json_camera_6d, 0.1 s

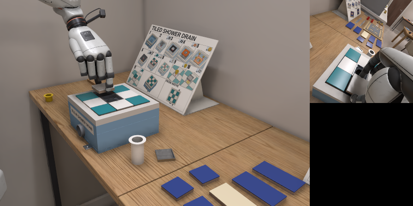R -175 -64 989, 7 88 46, 57 34 -74, 33, tips 21 29 176, 21 103 178, 9 64 89, -14 61 79, -31 59 72. Base. Camera 492, 1 -91 -41
{"arm": {"position": [-0.175, -0.064, 0.989], "rotation": [0.817, -0.318, 0.482, 0.573, 0.343, -0.744], "gripper": 0.033, "thumb": [0.021, 0.029, 0.176], "index": [0.021, 0.103, 0.178], "middle": [0.009, 0.064, 0.089], "ring": [-0.014, 0.061, 0.079], "little": [-0.031, 0.059, 0.072]}, "base": [0.000, 0.000, 0.000]}

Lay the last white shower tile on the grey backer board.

{"arm": {"position": [-0.174, -0.063, 0.991], "rotation": [0.817, -0.314, 0.485, 0.573, 0.337, -0.747], "gripper": 0.018, "thumb": [0.022, 0.042, 0.174], "index": [0.022, 0.092, 0.176], "middle": [0.009, 0.064, 0.089], "ring": [-0.014, 0.062, 0.079], "little": [-0.030, 0.059, 0.073]}, "base": [0.000, 0.000, 0.000]}
